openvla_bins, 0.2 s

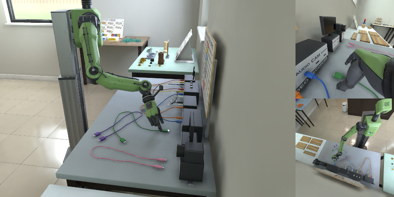R 71 140 1219, 45 85 28, -15 38 -91, 45, tips 15 6 124, 15 89 126, 6 44 74, -10 41 66. Base. Camera 663, 0 -91 -41

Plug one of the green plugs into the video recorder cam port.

131 131 129 129 123 138 81 128 134 129 128 124 128 128 128 128 128 128 128 128 128 128
